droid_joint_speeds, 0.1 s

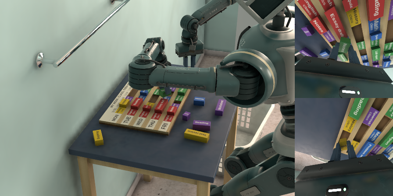R joints 109 39 -119 108 -80 70 -75, 433 -164 74, -1 0 -100, 67 74 -1, 20. L joints 92 27 -99 98 100 -74 -46, 436 43 75, -9 -19 -98, 91 -41 -1, 29. Torso joints 274. Base. Camera -343 1368 983, 47 -71 -52, -85 -53 -3

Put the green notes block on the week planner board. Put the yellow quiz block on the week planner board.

[-0.15, -0.01, 0.12, -0.49, 0.07, 0.15, -2.04, 0.91, 0.02, -0.60, -0.03, -0.69, -0.06, 0.10, 1.00, 0.85, -0.006, 0.000, 0.000, 0.00]
